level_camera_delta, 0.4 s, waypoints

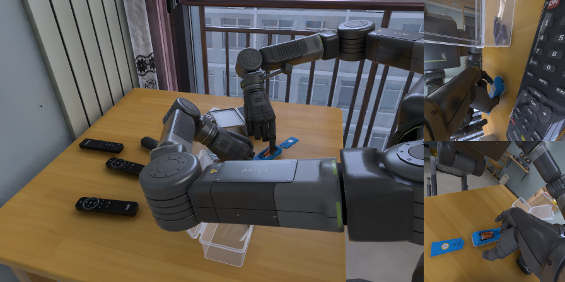R 127 523 727, 11 98 -15, 8 -16 -98, 56, tips 15 -2 124, 15 96 125, 6 43 74, -10 40 66, -21 39 59. L 63 555 669, 48 76 44, -68 0 73, 13, tips 12 -34 122, 14 -78 123, 7 -45 63, -10 -43 56, -22 -42 51. Base. Camera 573, -3 58 82, 100 5 0

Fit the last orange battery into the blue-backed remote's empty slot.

R495494500492550505499t501501500i500500500m500500500r500500499l500500500 L502506499500500500487t510457474i511557473m500500500r500501500l500500500 B500500500
